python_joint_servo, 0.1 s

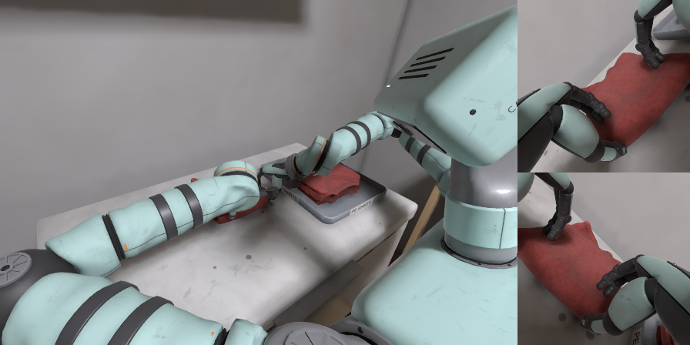R joints 108 58 -80 127 74 -88 123, 529 -40 44, 16 15 -97, 97 14 18, 36, tips 13 15 104, 18 64 105, 4 63 105. L joints 94 62 -64 130 75 -94 114, 529 75 44, 16 -15 -98, -97 14 -18, 36, tips 13 -15 105, 17 -63 106, 3 -64 105. Torso joints 118. Base. Camera 99 325 447, 67 -53 -51, -60 -80 5
right.servo_j([1.894, 1.018, -1.398, 2.223, 1.292, -1.535, 2.140])
right.gripper.move(0.036)
right.move_thumb(0.013, 0.015, 0.104)
right.move_index(0.018, 0.064, 0.105)
right.move_middle(0.004, 0.063, 0.105)
left.servo_j([1.635, 1.088, -1.122, 2.272, 1.314, -1.637, 1.997])
left.gripper.move(0.036)
left.move_thumb(0.013, -0.015, 0.105)
left.move_index(0.017, -0.063, 0.106)
left.move_middle(0.003, -0.064, 0.105)
torso.move(0.118)
base.move(0.000, 0.000, 0.000)

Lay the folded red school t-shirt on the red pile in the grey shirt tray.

right.servo_j([1.870, 1.005, -1.407, 2.223, 1.257, -1.536, 2.153])
right.move_thumb(0.013, 0.016, 0.105)
left.servo_j([1.605, 1.080, -1.133, 2.278, 1.263, -1.630, 2.004])
left.move_index(0.017, -0.063, 0.105)
